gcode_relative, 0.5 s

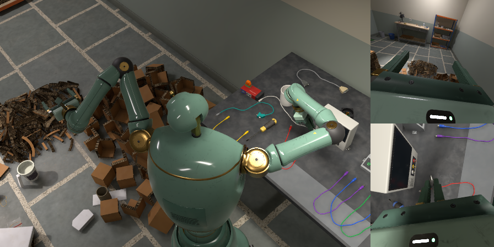R 460 -428 969, -12 -48 -87, -97 23 0, 10. L 121 647 1280, 54 84 -7, 84 -55 -4, 110. Base. Camera -735 -361 2421, 57 28 -77, 31 -94 -11

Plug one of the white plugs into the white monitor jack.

T1 G91 G1 X0.0 Y0.0 Z0.0 A0.0 B0.0 C0.0 S0.0
M100 (base) -3.2 2.1 -0.5
